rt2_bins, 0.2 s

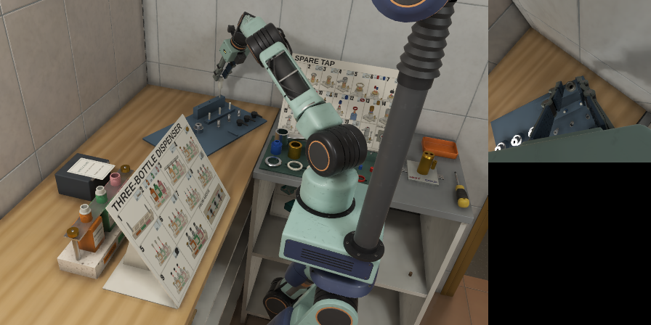R 549 -621 1004, 44 -29 -85, -55 -84 0, 32. Base. Camera -11 902 1722, 23 -79 -57, -95 -32 7

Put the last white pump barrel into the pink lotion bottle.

0 128 128 128 128 128 127 255 128 128 128
